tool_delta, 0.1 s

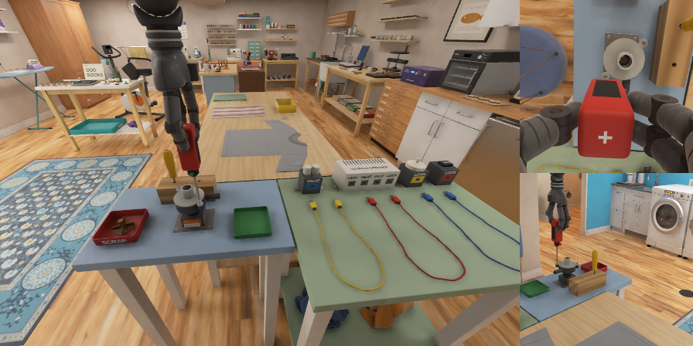R -172 198 445, 0 100 -1, -10 1 99, 35, tips 0 -30 176, 15 27 178, -15 27 178. Base. Camera 501, 0 56 83, 100 0 0

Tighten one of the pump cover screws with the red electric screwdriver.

R500499506500500500485t500532486i500474490m500474490 B500500500
